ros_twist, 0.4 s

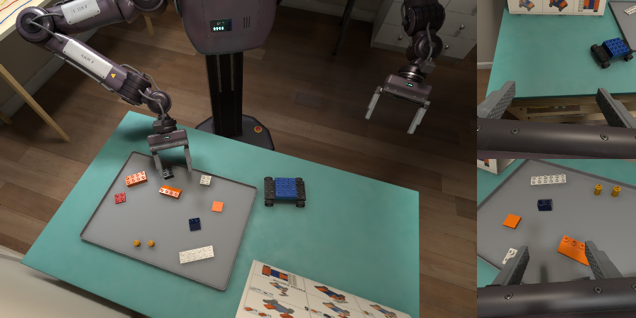R 464 -241 85, 76 4 -65, 5 -100 0, 76. L 493 391 200, 61 -46 -64, -61 -80 0, 110. Base. Camera 883 -130 807, -50 10 -86, 20 98 0

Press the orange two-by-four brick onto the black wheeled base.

right_twist: {linear: {x: -0.058, y: -0.218, z: -0.007}, angular: {x: 0.01, y: 0.05, z: 0.20}}
right_gripper: {position: 0.076}
left_twist: {linear: {x: 0.000, y: -0.001, z: 0.000}, angular: {x: 0.00, y: 0.00, z: 0.00}}
left_gripper: {position: 0.110}
cmd_vel: {linear: {x: 0.000, y: 0.000}, angular: {z: 0.000}}
